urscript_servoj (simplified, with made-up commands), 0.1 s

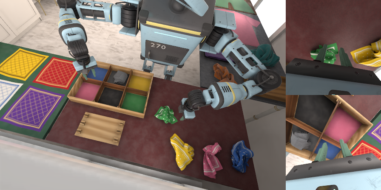R joints 126 86 -109 126 88 -85 -5, 358 -411 154, 1 0 -100, 70 -72 1, 40. L joints 108 43 -103 114 81 -77 -4, 433 186 73, 0 0 -100, 97 24 0, 39. Torso joints 447. Base. Camera 785 -43 793, -51 -4 -86, -22 97 9
right: servoj([2.2010, 1.5065, -1.9031, 2.1969, 1.5272, -1.4889, -0.0836])
right: rq_move(162)
left: servoj([1.8799, 0.7544, -1.8032, 1.9826, 1.4059, -1.3378, -0.0724])
left: rq_move(164)
set_torso([0.447])
set_base([0.000, 0.000, 0.0000])

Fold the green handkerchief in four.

left: servoj([1.8663, 0.6907, -1.8024, 1.9263, 1.4046, -1.3297, -0.1935])
left: rq_move(163)
